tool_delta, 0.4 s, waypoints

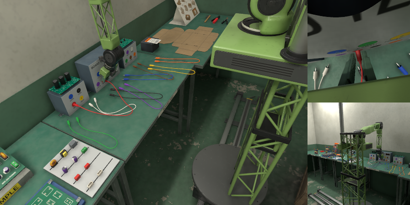R -352 738 1085, -44 87 24, 48 0 88, 19. Base. Camera 790, -3 65 76, 100 5 0

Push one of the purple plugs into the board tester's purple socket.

R461508463498500503500 B500500500
